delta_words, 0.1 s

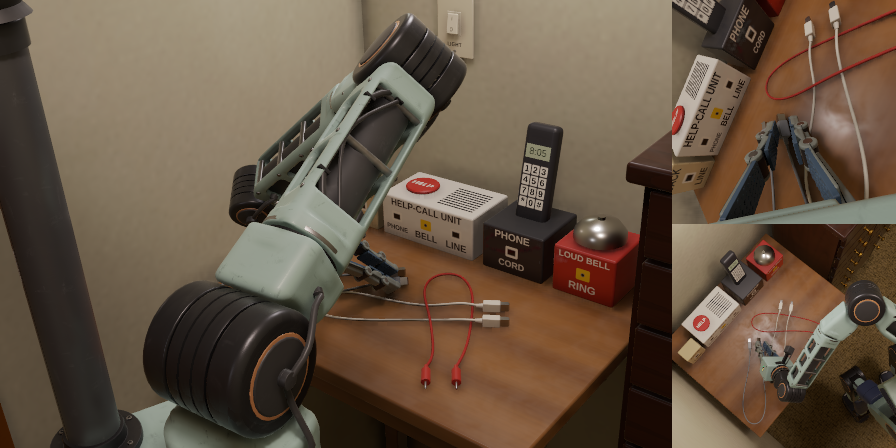R 28 675 1130, 62 70 35, 3 42 -90, 19. Camera 707, -3 46 89, 100 7 0

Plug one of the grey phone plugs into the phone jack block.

R down 3 away 4 tipnear 2 close 1
